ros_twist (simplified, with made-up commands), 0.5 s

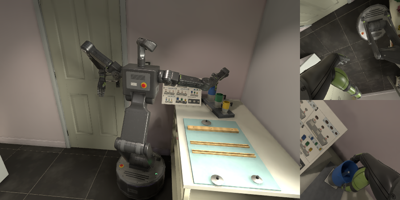R 438 -621 167, 1 0 -100, 87 49 1, 69, tips 15 6 125, 24 91 126, 6 91 125, -9 40 61, -21 40 55. L 25 379 162, -88 -37 -30, -21 -25 94, 96, tips 15 12 123, 21 -106 124, 4 -106 125, -13 -107 122, -28 -104 102. Base. Camera -1320 -438 785, 88 23 -42, 27 -96 2

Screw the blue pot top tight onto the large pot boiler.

right_twist: {linear: {x: -0.004, y: 0.004, z: 0.000}, angular: {x: 0.01, y: 0.00, z: -1.37}}
right_gripper: {position: 0.054}
right_thumb: {thumb_x: -0.001, thumb_y: -0.025, thumb_z: 0.009}
right_index: {index_x: 0.000, index_y: 0.014, index_z: 0.002}
right_middle: {middle_x: 0.000, middle_y: 0.014, middle_z: 0.004}
right_ring: {ring_x: 0.000, ring_y: 0.002, ring_z: -0.008}
right_little: {little_x: 0.000, little_y: 0.003, little_z: -0.005}
left_twist: {linear: {x: -0.002, y: 0.000, z: 0.000}, angular: {x: 0.00, y: 0.00, z: 0.00}}
left_gripper: {position: 0.096}
left_thumb: {thumb_x: 0.000, thumb_y: 0.000, thumb_z: 0.000}
left_index: {index_x: 0.000, index_y: 0.000, index_z: 0.000}
left_middle: {middle_x: 0.000, middle_y: 0.000, middle_z: 0.000}
left_ring: {ring_x: 0.000, ring_y: 0.000, ring_z: 0.000}
left_little: {little_x: 0.000, little_y: 0.000, little_z: 0.000}
cmd_vel: {linear: {x: 0.000, y: 0.000}, angular: {z: 0.000}}
